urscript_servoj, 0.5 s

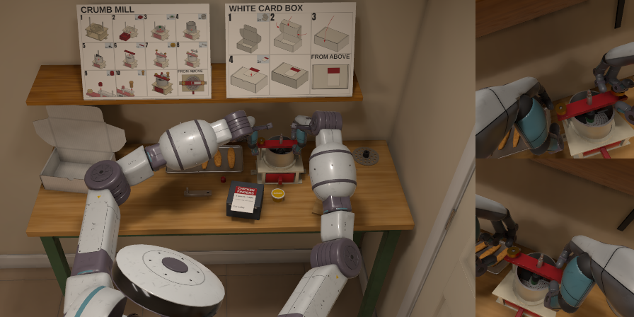R joints 114 16 -41 53 60 -76 8, 1038 -72 992, -5 25 -97, 94 34 4, 20, tips 26 31 132, 25 87 135, 9 55 93. L joints 129 27 -81 78 54 -78 82, 986 63 993, 16 -22 -96, -90 -43 -5, 20, tips 23 -31 133, 25 -86 135, 9 -55 93. Torso joints 283. Base. Camera -401 -335 2303, 69 23 -69, 32 -95 1
servoj([1.9916, 0.2737, -0.7100, 0.9321, 1.0431, -1.3276, 0.1459]) # right
rq_move(213) # right
set_thumb([0.026, 0.031, 0.132]) # right
set_index([0.025, 0.087, 0.135]) # right
set_middle([0.009, 0.055, 0.093]) # right
servoj([2.2430, 0.4692, -1.4072, 1.3679, 0.9430, -1.3660, 1.4385]) # left
rq_move(213) # left
set_thumb([0.023, -0.031, 0.133]) # left
set_index([0.025, -0.086, 0.135]) # left
set_middle([0.009, -0.055, 0.093]) # left
set_torso([0.283])
set_base([0.000, 0.000, 0.0000])

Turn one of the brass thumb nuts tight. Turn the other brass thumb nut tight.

servoj([2.0139, 0.2970, -0.7085, 0.8630, 1.0890, -1.3204, 0.0748]) # right
set_thumb([0.024, 0.030, 0.133]) # right
set_middle([0.009, 0.054, 0.093]) # right
servoj([2.2553, 0.3870, -1.4220, 1.2822, 0.9477, -1.3597, 1.4383]) # left
rq_move(212) # left
set_thumb([0.024, -0.030, 0.133]) # left
set_middle([0.009, -0.054, 0.092]) # left
set_base([0.000, 0.000, -0.0020])
